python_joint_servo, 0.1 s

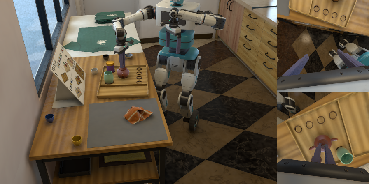R joints 83 32 -74 69 -100 98 -50, 574 -232 921, 0 1 -100, 100 -7 0, 15. L joints 104 29 -82 106 106 -100 41, 395 91 1035, 0 0 -100, -62 -78 0, 128. Torso joints 343. Base. Camera 2206 705 1872, -76 -38 -53, -43 90 -3
right.servo_j([1.443, 0.564, -1.300, 1.211, -1.739, 1.717, -0.881])
right.gripper.move(0.015)
left.servo_j([1.807, 0.514, -1.437, 1.857, 1.844, -1.748, 0.709])
left.gripper.move(0.128)
torso.move(0.343)
base.move(0.000, 0.000, 0.000)

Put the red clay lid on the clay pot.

right.servo_j([1.440, 0.566, -1.301, 1.214, -1.739, 1.716, -0.880])
right.gripper.move(0.030)
